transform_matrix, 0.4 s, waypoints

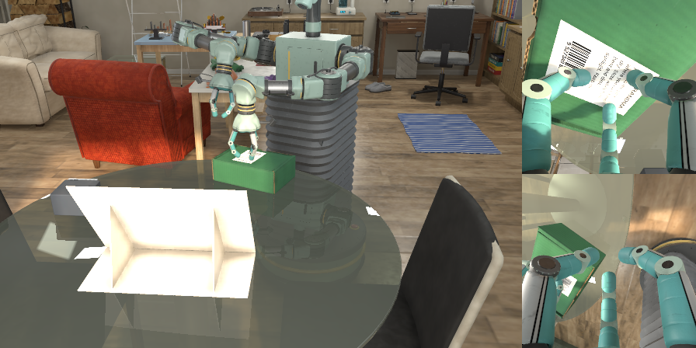R 474 -187 186, 34 1 -94, -94 0 -34, 26, tips 0 -21 147, 18 10 147, -18 10 146. L 587 5 97, 4 0 -100, 50 87 2, 46, tips 0 31 147, 28 -15 146, -26 -15 146. Base. Camera 1984 862 762, -79 -45 -41, -49 87 -2
right matrix: 0.008 -0.940 0.342 0.474 -1.000 -0.005 0.011 -0.187 -0.009 -0.342 -0.940 0.186; gripper: 0.026; thumb: 0.000 -0.021 0.147; index: 0.018 0.010 0.147; middle: -0.018 0.010 0.146
left matrix: -0.867 0.497 0.038 0.587 0.497 0.868 0.002 0.005 -0.032 0.020 -0.999 0.097; gripper: 0.046; thumb: 0.000 0.031 0.147; index: 0.028 -0.015 0.146; middle: -0.026 -0.015 0.146
base: 0.000 0.000 0.000

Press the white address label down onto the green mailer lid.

right matrix: 0.008 -0.940 0.342 0.474 -1.000 -0.006 0.007 -0.188 -0.005 -0.342 -0.940 0.185; index: 0.018 0.011 0.147; middle: -0.019 0.010 0.146
left matrix: -0.868 0.496 0.034 0.572 0.496 0.868 0.004 0.005 -0.027 0.020 -0.999 0.104; gripper: 0.035; thumb: 0.000 0.030 0.147; index: 0.026 -0.015 0.147; middle: -0.026 -0.015 0.147
